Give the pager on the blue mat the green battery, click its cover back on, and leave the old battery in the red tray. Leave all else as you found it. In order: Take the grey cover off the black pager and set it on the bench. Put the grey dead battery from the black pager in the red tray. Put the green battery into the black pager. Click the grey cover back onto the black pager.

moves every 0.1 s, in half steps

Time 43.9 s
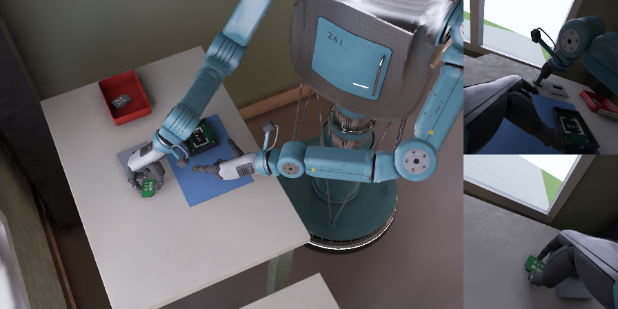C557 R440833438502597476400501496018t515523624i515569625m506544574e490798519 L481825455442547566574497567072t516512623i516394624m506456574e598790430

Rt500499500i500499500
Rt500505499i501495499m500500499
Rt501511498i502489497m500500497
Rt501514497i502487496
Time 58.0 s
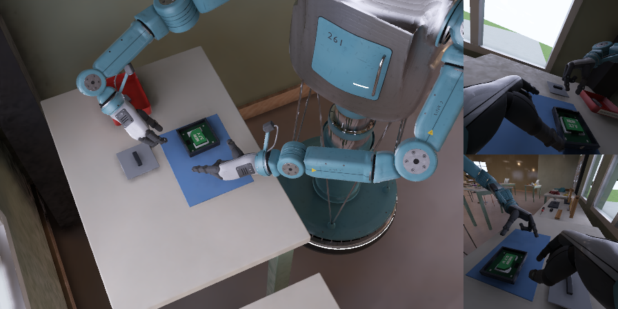C557 R447820469557580519531501405012t515527624i516566626m506543574e460764527 L481825455442547566574497567072t516512623i516394624m506456574e598790430

R468502500500564488500e480508588
R470502500500562488500e488506590
R470502500498562488500e492504588
R470500498496564488500e496500586
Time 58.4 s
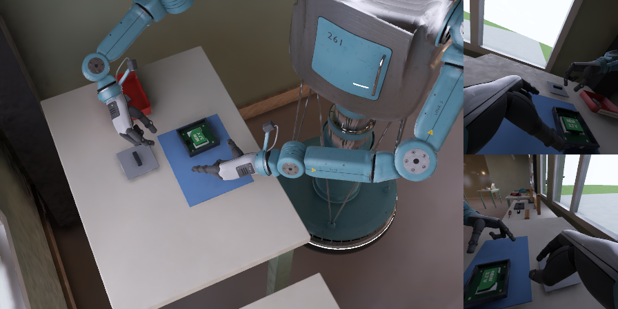C557 R441820468566575492486501401012t515527624i516566626m506543574e457765545 L481825455442547566574497567072t516512623i516394624m506456574e598790430

R470502500496564490500
R472502500494564490500
R472502500492564490500
R472502500492564490500
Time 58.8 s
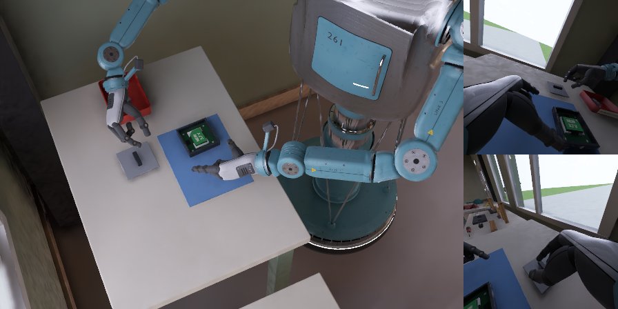C557 R435820467560569459444501417012t515527624i516566626m506543574e458764561 L481825455442547566574497567072t516512623i516394624m506456574e598790430

R474502500492562492500
R476506498490558494500
R480514498490552496500
R486524498494538498500
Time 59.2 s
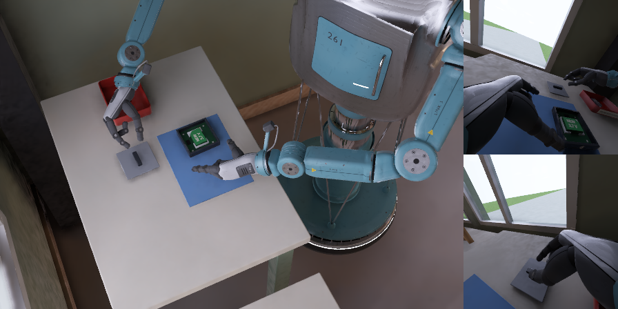C557 R429821465541563434415500447012t515527624i516566626m506543574e459761568 L481824455442547566574497567072t516512623i516394624m506456574e598790430

R492530498
R498528498500506500500
hold
R498502500
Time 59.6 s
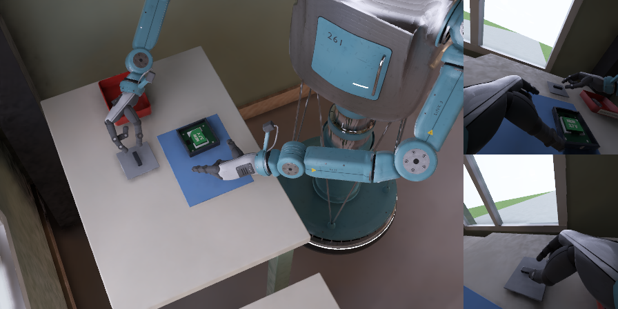C557 R428826465536562430411500455012t515527624i516566626m506543574e459764568 L481825455442547566574497567072t516512623i516394624m506456574e598790430

hold
hold
R504508492
R510514484
R512518480
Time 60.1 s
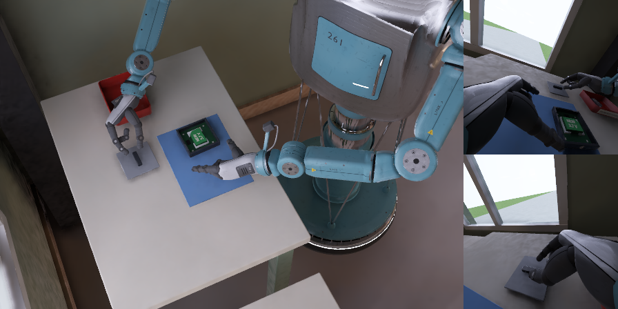C557 R429827464536562430411500455012t515527624i516566626m506543574e459765566 L481825455442547566574497567072t516512623i516394624m506456574e598790430

R508518482
R506516486
R504514490
R504510494
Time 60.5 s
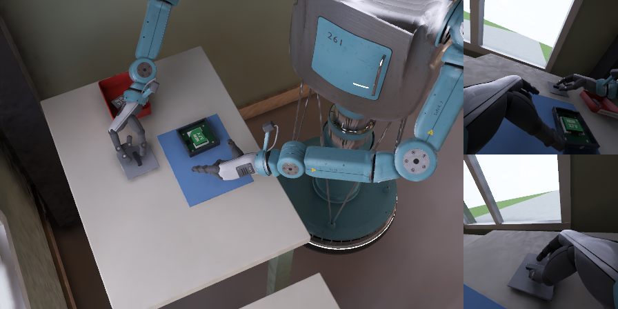C557 R430831460536562430411500455012t515527624i516566626m506543574e459767563 L481825455442547566574497567072t516512623i516394624m506456574e598790430

hold
hold
Rt500503500i500496500
Rt499506500i500494500
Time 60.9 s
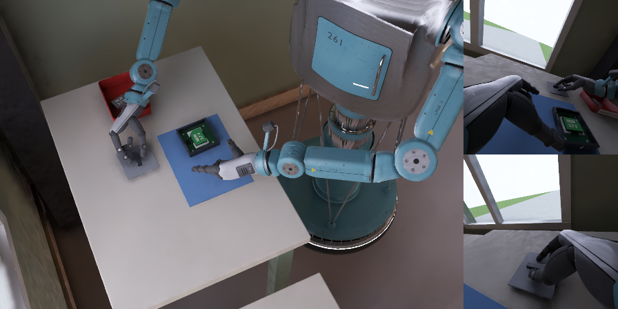C557 R430831460536562430411500455010t516529625i516564626m506543574e459768563 L481825455442547566574497567072t516512623i516394624m506456574e598790430

Ri500494500
Rt499505500i500493500
Rt499505500i500497500
Rt499505499i500499499
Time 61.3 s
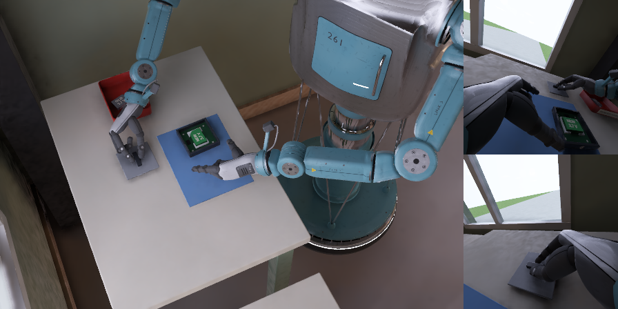C557 R430831460536562430411500455002t516534625i516559626m506543574e459768563 L481825455442547566574497567072t516512623i516394624m506456574e598790430

Rt499502499i500496499
Rt500506498i502490497m500500499
Rt500511496i503484495m500500497
R500500500t501514495i503484494
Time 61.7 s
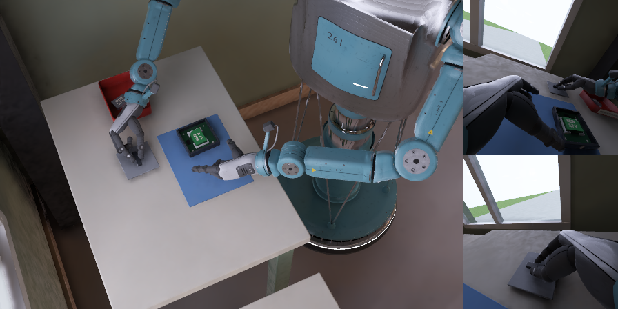C557 R430831460536562430411500455000t516535624i517557626m506544572e459768563 L481825455442547566574497567072t516512623i516394624m506456574e598790430

Rt500509497i501490497m500500497
Rt500507498i501492498m500500497
Rm500500497
Rm500500497
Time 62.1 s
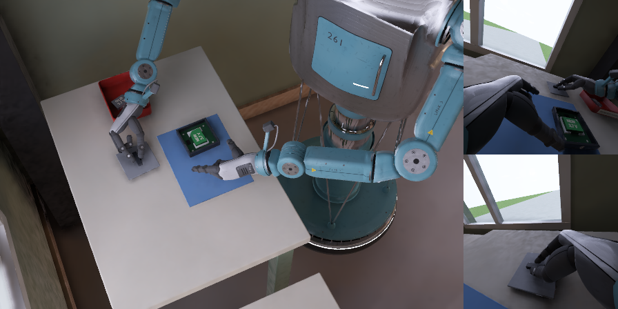C557 R430831460536562430411500455001t516534624i516557626m506544569e459768563 L481825455442547566574497567072t516512623i516394624m506456574e598790430

Rm500500497
hold
R500492500m500500497
R500476500
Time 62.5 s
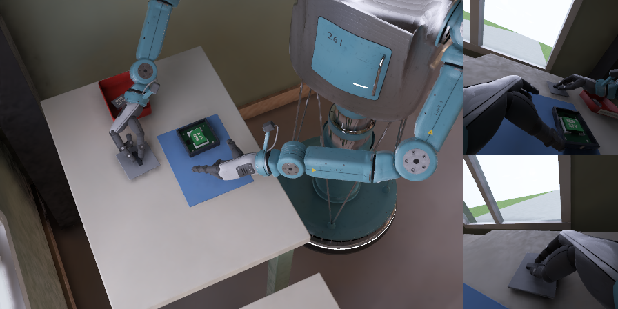C557 R430830460536562430411500455001t516534624i517557626m506544565e459767563 L481825455442547566574497567072t516512623i516394624m506456574e598790430

R504460502
R516450504m500501499
R536456516
R564474530
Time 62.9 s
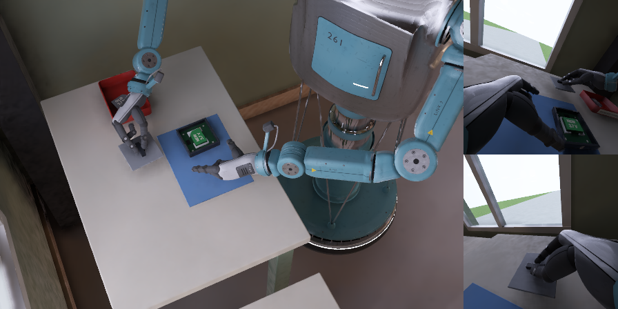C557 R436821462535562430411500455001t516534624i517557626m506545564e456756565 L481825455442547566574497567072t516512623i516394624m506456574e598790430

R584492538
R592498540500498500500
R592500540t501509497i501490496m500500499
R592500542t502507498i501492497
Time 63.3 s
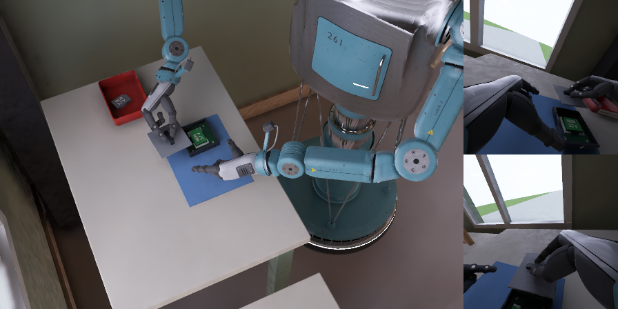C557 R454821471535562430411500455001t516534624i516556626m506545564e458751573 L481825455442547566574497567072t516512623i516394624m506456574e598790430

R586500538500498498500
R576500532t501508498
R558504524
R534512514
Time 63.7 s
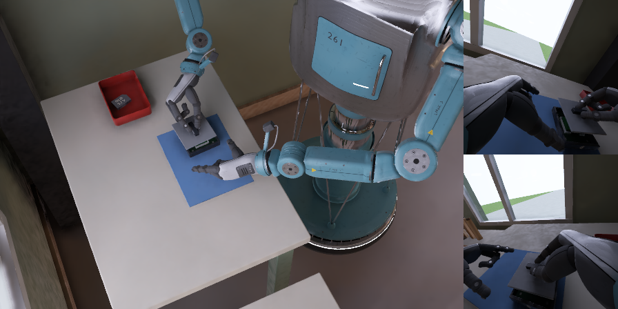C557 R469821477536562430411500454001t516534624i516556626m506545563e460751578 L481824455442547566574497567072t516512623i516394624m506456574e598790430

R514512506
hold
hold
hold
R500510500500504500500
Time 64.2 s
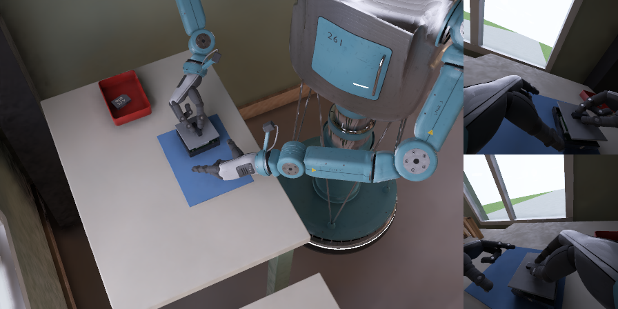C557 R470823477536562430411501454001t516534624i516556626m506545563e460751578 L481824455442547566574497567072t516512623i516394624m506456574e598790430

R502518500500506500500
R502520500500506500500
R500514500
R500512500
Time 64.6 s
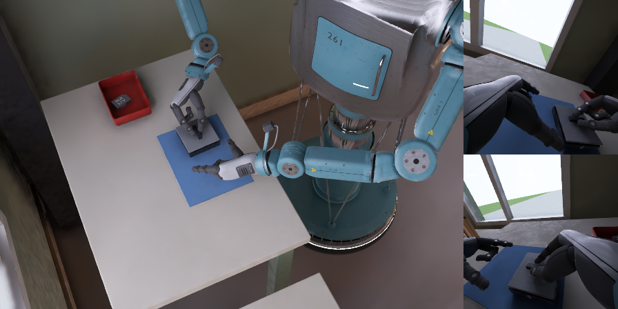C557 R470826477534562429410500457001t516534624i516556626m506545563e459754576 L481825455442547566574497567072t516512623i516394624m506456574e598790430

R500510500
R500506500
hold
Rt501510497i501491497
Rt501511497i501489497
Rt502513496i502488496
R500504500t502515495i503485494
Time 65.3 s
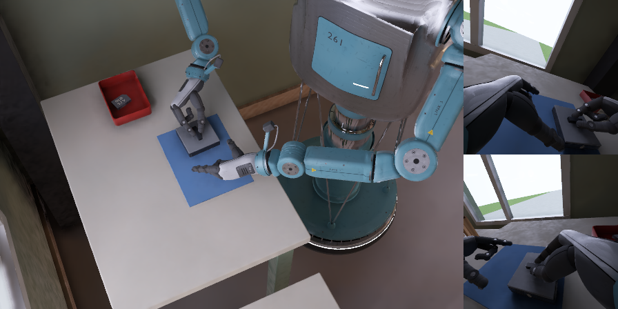C557 R470827477534562429410500457001t517534624i517556626m506545563e459754576 L481825455442547566574497567072t516512623i516394624m506456574e598790430

R500510500t502516494i503484493
R502512500t501515495i502486494
R502514500502500500500t500516495i501484494
R502518500
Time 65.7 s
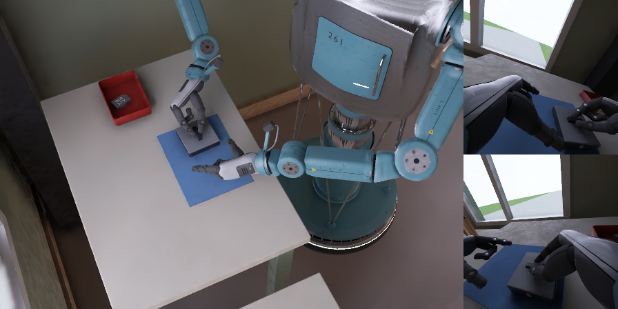C557 R470827477534561429410500457001t518534624i517556626m506545563e459755575 L482824455442547566574497567072t516512623i516394624m506456574e598790430

R502524500
R502528502t499516495
R498500500502500500500
R500500500
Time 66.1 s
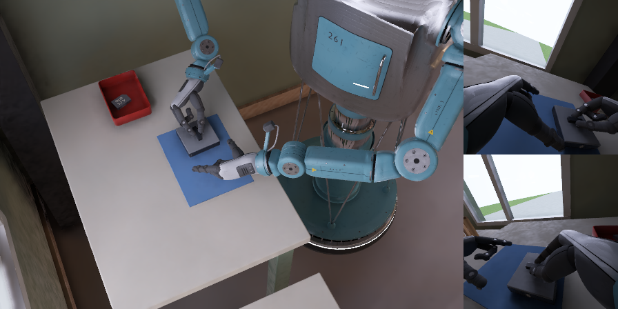C557 R469827477534562429410500457001t516534624i516555626m506545563e459755575 L481825455442547566574497567072t516512623i516394624m506456574e598790430

hold
R502502500
hold
hold
R504500500502500498500 L504494498
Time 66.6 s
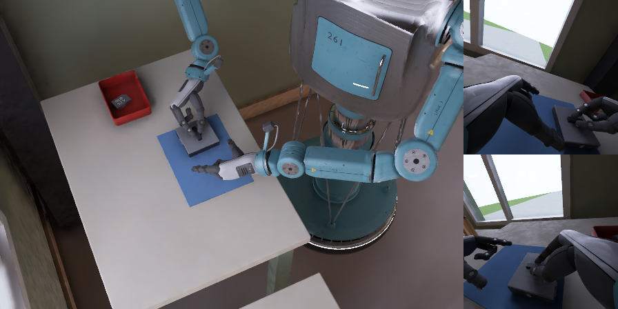C557 R469827477533562429410500457001t516534624i516556626m506545563e459755575 L481824455442547566574497567072t516512623i516394624m506456574e598790430

Rt500512496i502488495 L510486496
Rt501504499i501496499 L516476496
R500498500t500499500i500501500 L518472496
R500482500t500498500 L522466496
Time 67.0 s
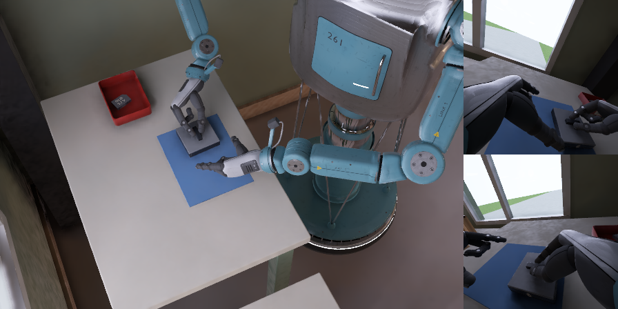C557 R470827477534562429410501457003t516533625i516558626m506545563e459754576 L485819454442547566574497567072t516512623i516394624m506456574e602790428

R498464502t501500500i500499500 L524462492
R484442512t501500500i500500499 L526460492
R470432524t500496500i499506500m500499503 L524462494
R458428532t499490500i499511500m500500504 L522468496
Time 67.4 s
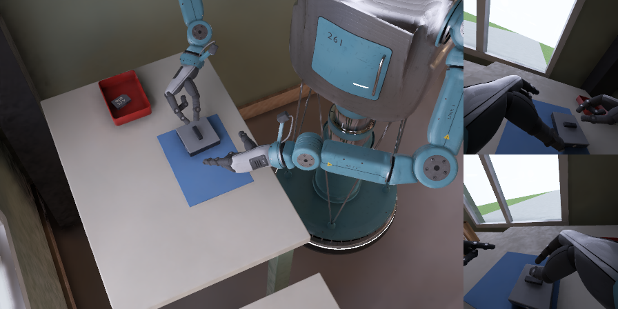C557 R466815481534562429410501457006t516531625i516560626m506544565e461748583 L490811452442547566574497567072t516512623i516394624m506456574e607788424

R454434534t499486500i499516500m500497505 L518472496
R462448528t499483500i500517500m500499506 L514478496
R474466518t500482500i500518500m500500505 L510484496
R488484508t500482500i500517500m500501505 L506492498
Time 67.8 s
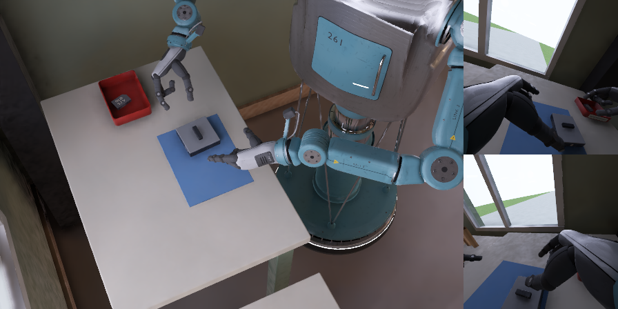C557 R459805486534562429410500457037t515511625i515582626m506543572e467742593 L493807452442547566574497567072t516512623i516394624m506456574e610787422

Rt500482500i500517500
Rt500482499i500517499
Rt500486498i500516498
Rt500492498
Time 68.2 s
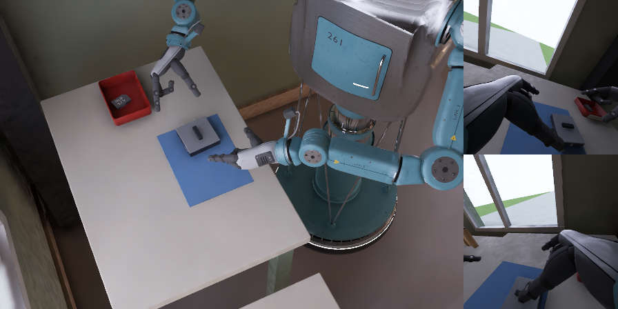C557 R459805486534562429410500457068t515490624i515604624m506543574e467741593 L493807452442547566574497567072t516512623i516394624m506456574e610787422

R500500500
hold
hold
hold
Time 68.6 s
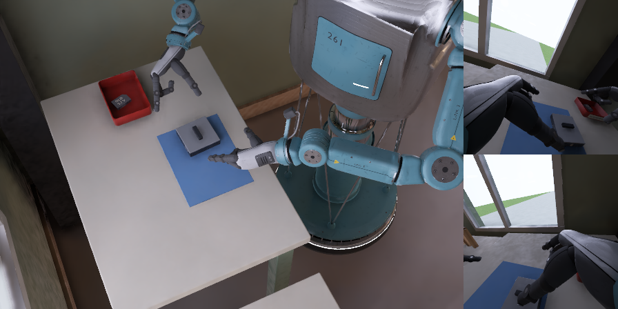C557 R459805486534562429410500457070t515488623i515604624m506543574e467741593 L493807452442547566574497567072t516512623i516394624m506456574e610787422

hold
hold
hold
hold
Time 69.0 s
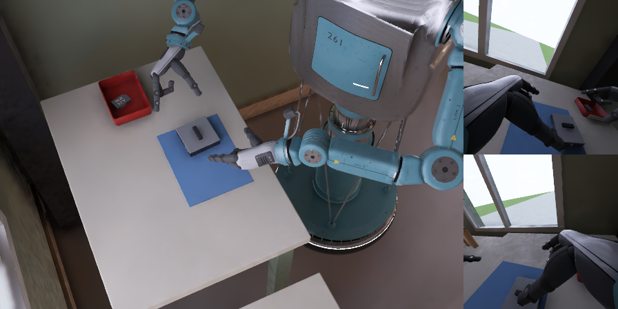C557 R459805486534562429410500457070t515488623i515604624m506543574e467741593 L493807452442547566574497567072t516512623i516394624m506456574e610787422

hold
hold
hold
hold
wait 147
done
